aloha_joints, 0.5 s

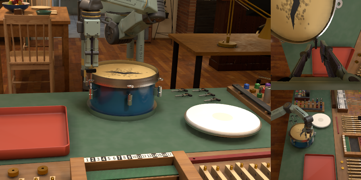R joints -20 115 83 73 -112 -103 34, 761 -191 211, 0 0 -100, 100 -1 0, 26. Torso joints 607. Base. Camera 2029 -320 554, -92 21 -33, 21 98 4
[-0.356, 2.005, 1.448, 1.271, -1.961, -1.805, 0.589, 0.22, 0.607, 0.000, 0.000, 0.000]

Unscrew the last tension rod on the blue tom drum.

[-0.371, 1.980, 1.452, 1.310, -1.944, -1.780, 0.574, 0.20, 0.607, 0.000, 0.000, 0.000]
